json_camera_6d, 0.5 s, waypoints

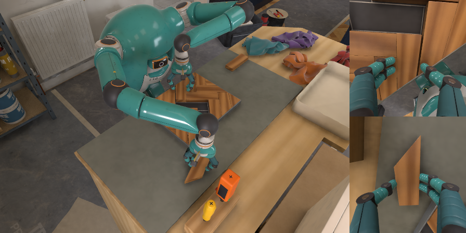R 93 178 912, -1 65 76, -91 -33 27, 44, tips 0 -31 145, 12 30 146, -12 30 146. L 28 -139 1163, -1 66 75, -100 0 -2, 53, tips 0 35 146, 12 -34 147, -12 -34 147. Base. Camera 841, 1 -66 -76
{"right": {"position": [0.093, 0.178, 0.912], "rotation": [-0.424, 0.684, -0.594, -0.906, -0.327, 0.269], "gripper": 0.044, "thumb": [0.000, -0.031, 0.145], "index": [0.012, 0.030, 0.146], "middle": [-0.012, 0.030, 0.146]}, "left": {"position": [0.028, -0.139, 1.163], "rotation": [0.011, 0.753, -0.658, -1.000, 0.000, -0.017], "gripper": 0.053, "thumb": [0.000, 0.035, 0.146], "index": [0.012, -0.034, 0.147], "middle": [-0.012, -0.034, 0.147]}, "base": [0.000, 0.000, 0.000]}

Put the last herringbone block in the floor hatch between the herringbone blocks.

{"right": {"position": [0.093, 0.149, 0.886], "rotation": [-0.404, 0.688, -0.603, -0.915, -0.303, 0.267], "gripper": 0.029, "thumb": [0.000, -0.017, 0.142], "index": [0.012, 0.020, 0.144], "middle": [-0.012, 0.019, 0.144]}, "left": {"position": [0.078, -0.173, 1.150], "rotation": [-0.068, 0.751, -0.657, -0.998, -0.060, 0.035], "gripper": 0.053, "thumb": [0.000, 0.036, 0.146], "index": [0.012, -0.034, 0.147], "middle": [-0.012, -0.034, 0.147]}, "base": [0.000, 0.000, 0.000]}
